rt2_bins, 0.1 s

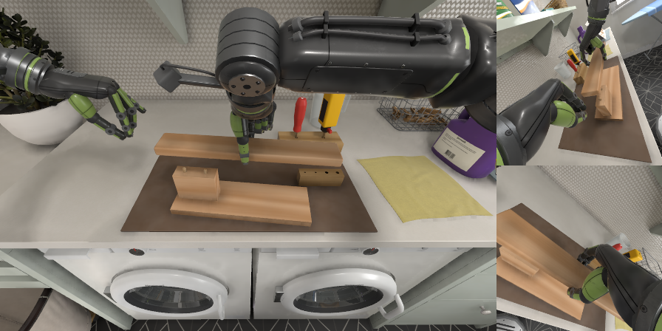R 452 6 186, 0 -3 -100, 100 -5 0, 52, tips 15 14 125, 24 81 125, 6 80 125, -10 43 56, -22 42 51. L 471 252 213, -1 -30 -95, -37 89 -28, 0, tips 15 -37 125, 21 -51 126, 4 -51 126, -12 -50 122, -28 -90 109. Base. Head 0 41. Camera 108 3 439, 75 0 -66, 0 -100 0

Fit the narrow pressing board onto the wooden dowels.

0 128 128 119 127 128 128 158 128 128 128 128 128 128 128 128 128 128 128 128 128 128 128 127 129 127 134 124 124 255 128 127 128 128 128 128 128 128 128 128 128 128 128 128 128 128 128 128 128 128
